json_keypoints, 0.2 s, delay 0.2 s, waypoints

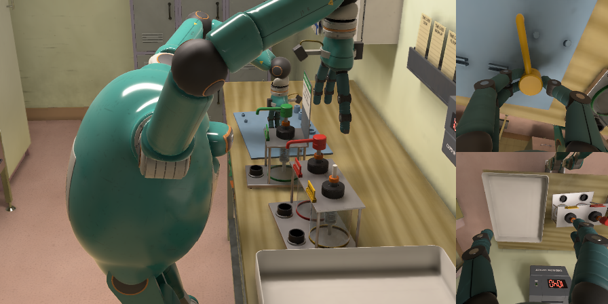R 342 -351 450, 0 0 -100, 0 100 0, 126, tips 0 -75 146, 12 74 147, -12 74 147. L 415 426 55, 1 0 -100, 17 -99 0, 24, tips 0 21 145, 12 -20 147, -12 -20 146. Base. Camera 1 -1374 868, 12 89 -43, 99 -13 0
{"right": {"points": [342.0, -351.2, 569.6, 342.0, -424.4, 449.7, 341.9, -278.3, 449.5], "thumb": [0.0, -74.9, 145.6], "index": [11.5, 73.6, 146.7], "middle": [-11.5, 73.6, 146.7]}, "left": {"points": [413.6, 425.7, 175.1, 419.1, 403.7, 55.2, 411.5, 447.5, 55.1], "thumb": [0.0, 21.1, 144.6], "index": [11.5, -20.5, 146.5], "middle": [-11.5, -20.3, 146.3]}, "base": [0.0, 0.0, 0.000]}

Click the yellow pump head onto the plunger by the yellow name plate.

{"right": {"points": [342.0, -351.7, 570.0, 342.1, -424.7, 450.0, 342.0, -278.6, 450.0]}, "left": {"points": [389.2, 384.5, 272.3, 398.6, 371.8, 152.5, 383.2, 397.1, 152.2], "thumb": [0.0, -8.6, 129.3], "index": [11.5, 5.5, 135.6], "middle": [-11.5, 3.7, 136.5]}, "base": [0.1, 0.0, 0.000]}
